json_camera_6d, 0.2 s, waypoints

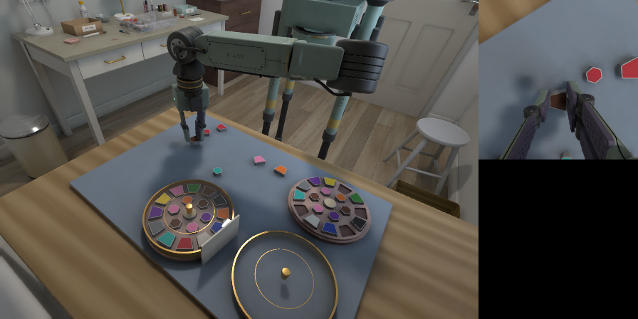R -134 -75 726, -7 75 66, 90 -24 37, 24. Base. Camera 1257, 7 -75 -66
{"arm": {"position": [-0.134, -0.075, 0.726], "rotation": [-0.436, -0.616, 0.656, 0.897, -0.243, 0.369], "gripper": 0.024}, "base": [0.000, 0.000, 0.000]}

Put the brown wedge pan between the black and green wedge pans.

{"arm": {"position": [-0.122, -0.081, 0.714], "rotation": [-0.420, -0.620, 0.663, 0.905, -0.232, 0.357], "gripper": 0.019}, "base": [0.000, 0.000, 0.000]}
